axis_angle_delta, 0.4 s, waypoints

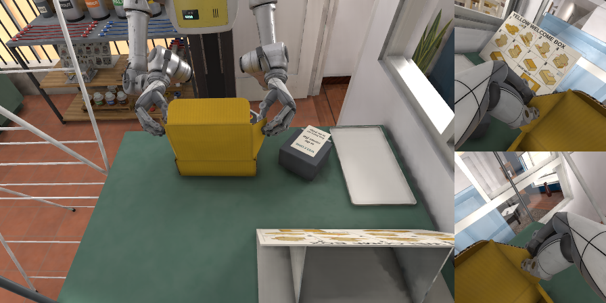R 750 -61 177, 72 51 -48, 58 -81 0, 0, tips 17 40 134, 24 55 134, 6 54 134, -12 61 130. L 764 221 178, 66 -58 -48, -66 -75 1, 0, tips 17 -41 133, 24 -55 134, 6 -55 135, -11 -61 130. Base. Camera 1301 173 690, -66 -7 -75, -3 100 -7

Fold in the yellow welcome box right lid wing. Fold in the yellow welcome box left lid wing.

right position: -0.5 3.1 0.1; rotation: -0.11 -0.01 -0.99 0.6; thumb: 0.0 1.4 -0.5; index: -0.1 -0.8 -0.3; middle: -0.1 -0.4 -0.1; ring: 0.0 0.0 0.0
left position: -0.9 -2.9 0.0; rotation: 0.02 -0.04 1.00 0.4; thumb: 0.0 -1.3 -0.5; index: -0.1 0.6 -0.3; middle: 0.0 0.5 -0.2; ring: 0.0 0.0 0.0
base: 0.0 0.0 0.0
